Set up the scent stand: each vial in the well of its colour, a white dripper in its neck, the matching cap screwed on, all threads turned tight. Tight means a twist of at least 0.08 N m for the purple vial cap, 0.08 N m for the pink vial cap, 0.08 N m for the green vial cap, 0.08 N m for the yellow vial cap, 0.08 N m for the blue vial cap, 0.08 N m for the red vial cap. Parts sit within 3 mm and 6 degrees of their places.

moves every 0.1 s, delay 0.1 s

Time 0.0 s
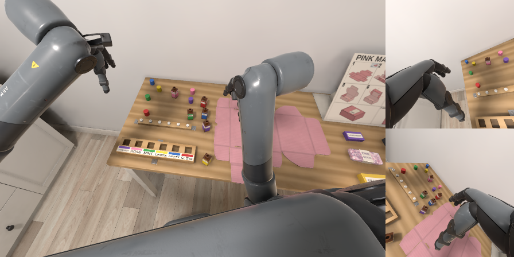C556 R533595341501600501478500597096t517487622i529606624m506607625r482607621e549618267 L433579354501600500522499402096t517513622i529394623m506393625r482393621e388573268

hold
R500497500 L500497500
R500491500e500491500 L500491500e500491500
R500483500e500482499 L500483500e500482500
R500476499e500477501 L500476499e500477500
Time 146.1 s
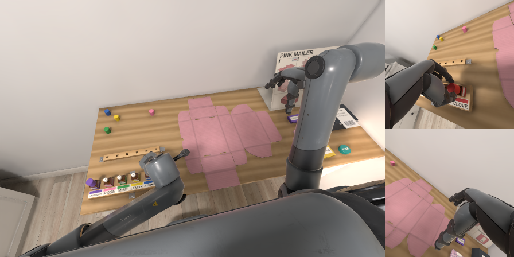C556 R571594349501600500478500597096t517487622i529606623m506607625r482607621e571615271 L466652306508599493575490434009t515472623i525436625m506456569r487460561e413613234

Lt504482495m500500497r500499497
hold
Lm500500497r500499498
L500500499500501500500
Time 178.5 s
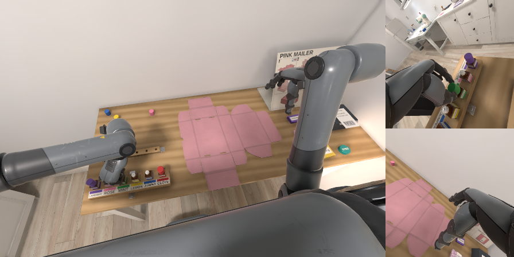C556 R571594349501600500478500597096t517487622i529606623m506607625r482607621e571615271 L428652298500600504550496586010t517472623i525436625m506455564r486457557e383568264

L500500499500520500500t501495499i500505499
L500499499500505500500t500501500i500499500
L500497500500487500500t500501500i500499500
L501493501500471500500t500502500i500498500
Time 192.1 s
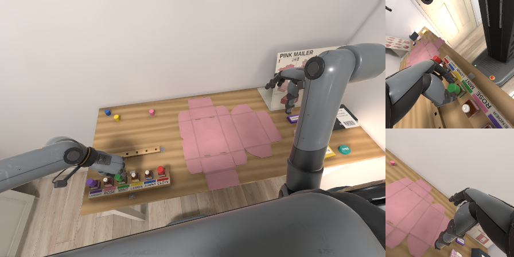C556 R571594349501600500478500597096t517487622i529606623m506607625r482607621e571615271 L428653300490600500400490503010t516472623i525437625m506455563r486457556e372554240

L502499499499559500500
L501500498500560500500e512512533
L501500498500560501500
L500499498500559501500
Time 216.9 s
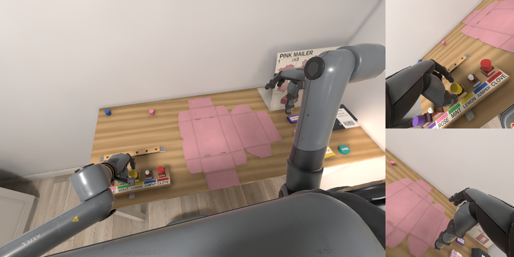C556 R571594350501600500478500597096t517487622i529606623m506607625r482607621e572615271 L439649302504599490520490403018t517478624i526430625m506456575r487460567e381581215

L502506498499443502500
L502507498499443501500e554552511
L502505498499448501500t500495500i499504500e551540514
L503502498499457501500e545530514
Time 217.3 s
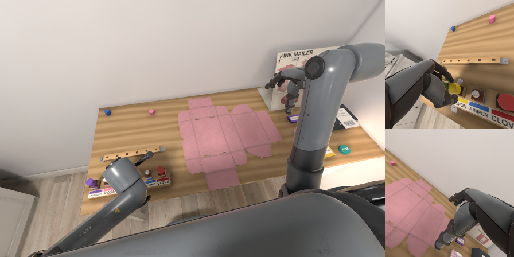C556 R571594349501600500478500597096t517487622i529606623m506607625r482607621e571615271 L440652301510599495586488450018t517478624i526430625m506456575r487460567e401605216

L502500499500471501500t500495500i500505500
L501499500500487501500t500496500i500505500
L500499500t501500500i500501500
Lt501494498i499507498m500500499r500500499
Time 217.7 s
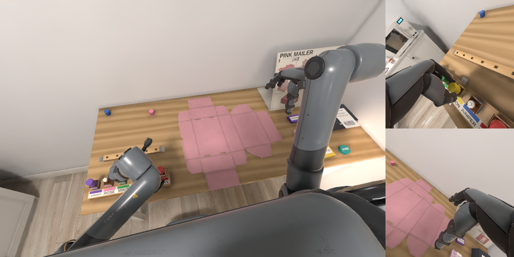C556 R571594349501600500478500597096t517487622i529606623m506607625r482607621e571615271 L440652301511599498598489483012t516473624i525434625m506456575r487460567e414613220

Lt502487497i499512496m500500497r500500497
Lt502482495i499516494
Li499516494m500500497r500500497
Lt502483495i498518494m500500497r500500497
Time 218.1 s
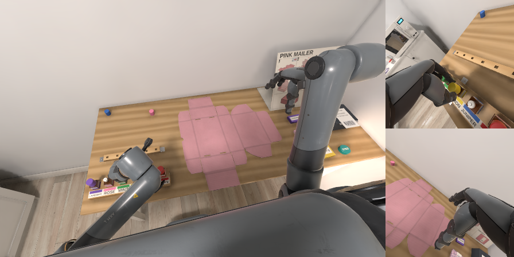C556 R571594349501600500478500597096t517487622i529606623m506607625r482607621e571615271 L440652301511599498598489483009t516471623i525436624m506456572r487460564e414613220

Lm500500497r500500497
L500499499t504482495m500500497r500500497
Lm500500497r500500497
Li499518493m500500497
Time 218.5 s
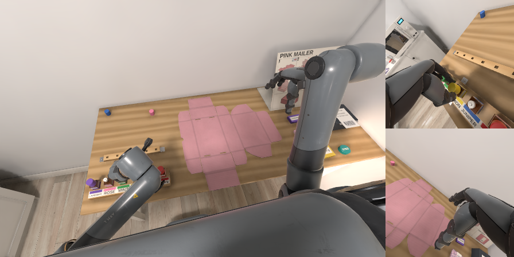C556 R571594349501600500478500597096t517487622i529606623m506607625r482607621e572615271 L440652300511599498598489483009t515471623i525436625m506456568r487460561e414613220

Lm500500497r500499497
hold
L500499500500502500500m500499498
L500499501500515500500
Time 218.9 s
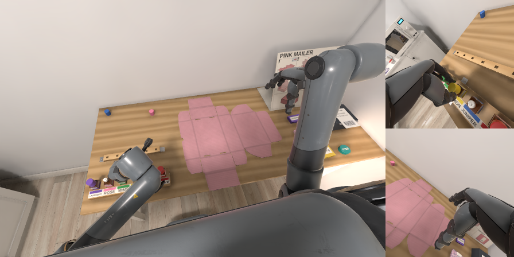C556 R571594349501600500478500597096t517487622i529606623m506607625r482607621e572615271 L440652300510599498598489483009t515471623i525436625m506456565r487459557e414613220

L499500501500530500500m500499498r500498499
L498500501500544499500e454469490
L498500501500553499500
L499499502500557499500
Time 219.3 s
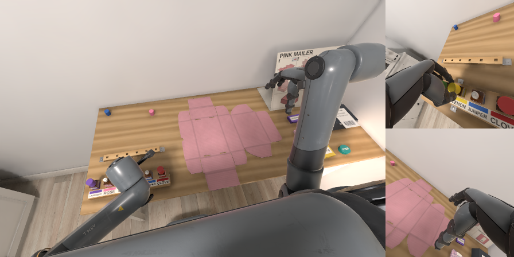C556 R571594349501600500478500597096t517487622i529606623m506607625r482607621e571615271 L439652301508599493578489438009t515471623i525436624m506455563r486457556e402606217

L500499502500558500500e453445497
L501499502500558500500
L501500502500559499500t505481494
L502500502500556498500
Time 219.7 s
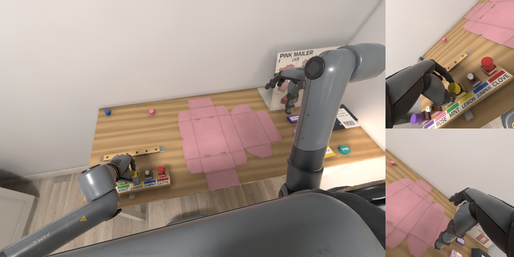C556 R571594349501600500478500597096t517487622i529606623m506607625r482607621e571615271 L439652302499599489504489401009t515471623i525436624m506455563r486457556e383584216

L501499502500553499500
L501499501500549499500
L500499501500546499500
L501499502499544499500
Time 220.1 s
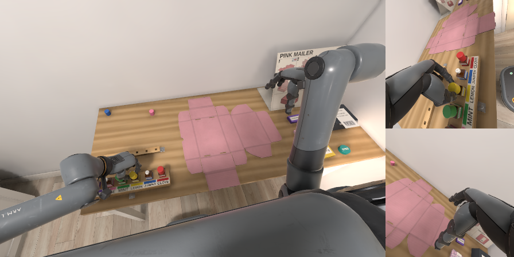C556 R571594349501600500478500597096t517487622i529606623m506607625r482607621e572615271 L440652302493599492434490426009t516471623i525436624m506455563r486457556e374565226

L501499502499544500500
L502499500499545500500
L502500499499547500500
L502500499499551500500
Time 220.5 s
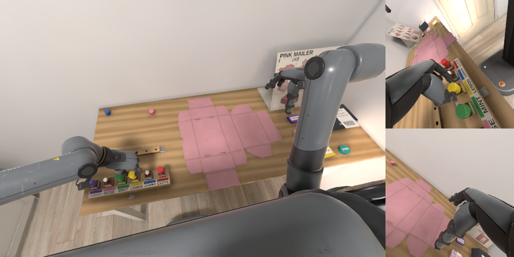C556 R571594349501600500478500597096t517487622i529606623m506607625r482607621e571615270 L440652302490599498402490482009t516471623i525436625m506455563r486457556e373556240

L502499499499555500500
L503499499499557500500
L503499499499559500500
L502499498499560500500
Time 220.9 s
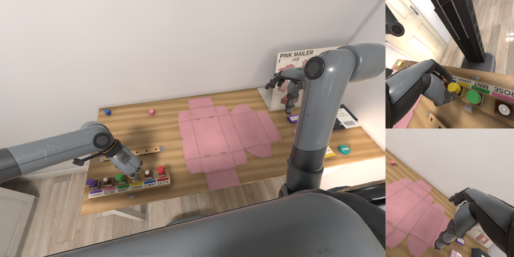C556 R571594349501600500478500597096t517487622i529606623m506607625r482607621e572615271 L441652302493600506419490558009t516471623i525436625m506455563r486457556e377560254

L501499498500559501500e518505533
L500500498500558501500
L500500498500559501500
L499499498500559501500
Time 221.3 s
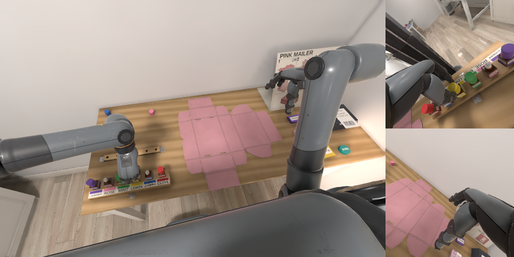C556 R571595349501600500478500597096t517487622i529606623m506607625r482607621e571615270 L441652301501600510493490599009t516471623i525436625m506455563r486457556e384563267

L499499498500558501500e512497518
L499499499500553501500
L499500499500545501500
L499500499500532500500t502490497i499510497
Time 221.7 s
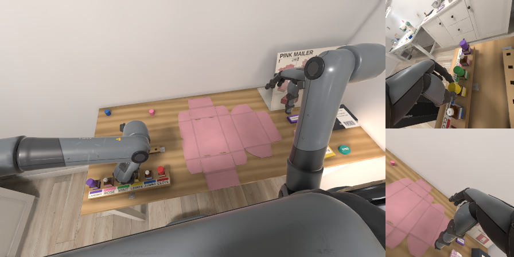C556 R571595349501600500478500597096t517487622i529606623m506607625r482607621e571615270 L441652300508599507567490573009t516471623i525436625m506455563r486457556e388563275

L500500500500516500500t500499500i500501500
L500498501500498500500t500501500i500499500
L501494500500481500500t500501500i500499500
L501492500500466500500t500502500i500498500
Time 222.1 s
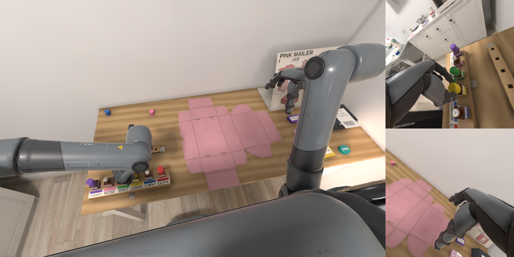C556 R571594350501600500478500597096t517487622i529606623m506607625r482607621e571615271 L441652300509600505577490563012t516473624i525434625m506455563r486457556e389562276

L502493501500455500500t500502500i500498500
L502495501500449500500t500504500i500497500m500500501r500500501e493501490
L501497502500446500500m500501504r500501503e490498487
L500499502500446500500m500500506r500501505
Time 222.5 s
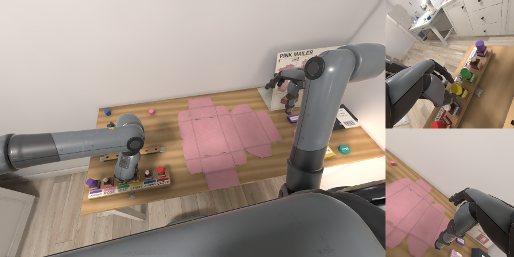C556 R571594349501600500478500597096t517487622i529606623m506607625r482607621e571615271 L442649301503599510521490597016t516476623i525432625m506455563r486457557e387562272

L500500502499446500500t501501500i500499500m500500506r500501505
L500500502499447499500m500500506r500501505
L499500502500447500500m500500505r500501505
L498500502500446500500m500501505r500501504e484489470
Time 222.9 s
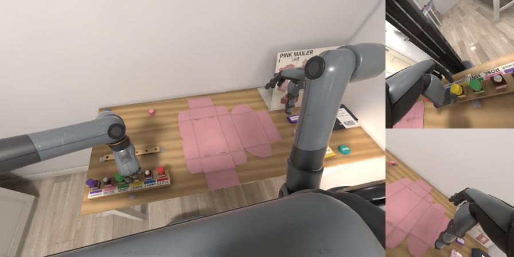C556 R571594349501600500478500597096t517487622i529606623m506607625r482607621e571615271 L442649302495600507444491583018t517477623i526430625m506456571r487459563e381562263

L498500502501447500500r500501503
L498501501501447500500
L498501500501446500500
L498500500501448500500
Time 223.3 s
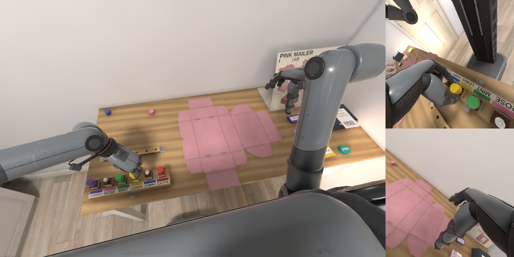C556 R571594349501600500478500597096t517487622i529606623m506607625r482607621e571615271 L441649303490599501402490518017t517477623i526430625m506456575r487460566e375557250

L498500500501450499500e494497466
L499500499501453499500e497511461
L499500499501455500500
L499500499501456500500
